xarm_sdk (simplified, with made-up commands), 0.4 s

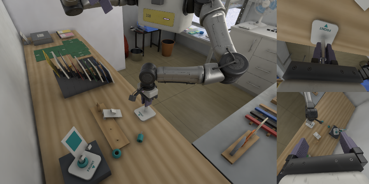R 496 -6 503, 12 67 -73, 84 32 44, 94. L 454 187 82, 0 0 -100, -29 -96 0, 15. Camera 917 478 609, -61 -46 -65, -60 80 1
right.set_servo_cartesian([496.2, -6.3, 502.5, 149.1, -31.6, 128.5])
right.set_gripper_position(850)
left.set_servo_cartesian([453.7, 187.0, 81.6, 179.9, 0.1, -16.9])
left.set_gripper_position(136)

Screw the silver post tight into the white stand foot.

right.set_servo_cartesian([495.8, -6.6, 502.6, 149.2, -31.6, 128.5])
left.set_servo_cartesian([452.6, 186.4, 79.6, 180.5, 0.0, -67.7])
left.set_gripper_position(54)
